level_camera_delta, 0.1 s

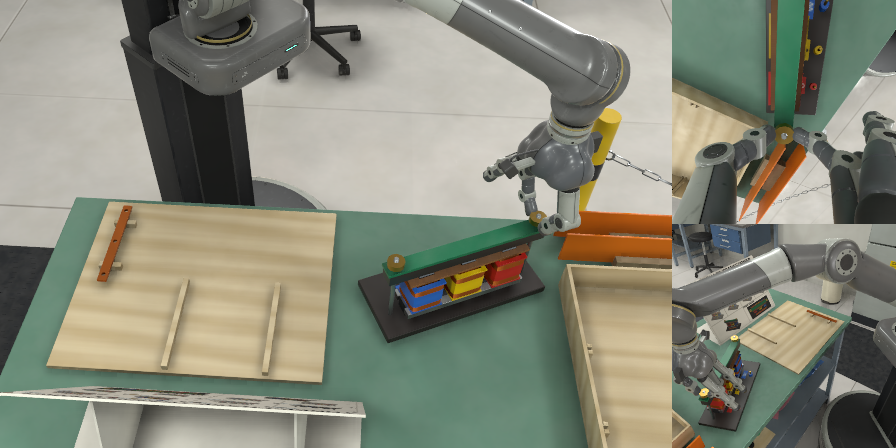R 334 829 759, 0 100 0, -36 0 93, 20, tips 0 -23 175, 30 108 170, 0 21 177, -30 109 170. Base. Camera 1795, 1 75 66, 100 -1 0

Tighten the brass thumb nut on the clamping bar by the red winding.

R501499501500500500485t500523490i500495503m500464482r500497502 B500500500
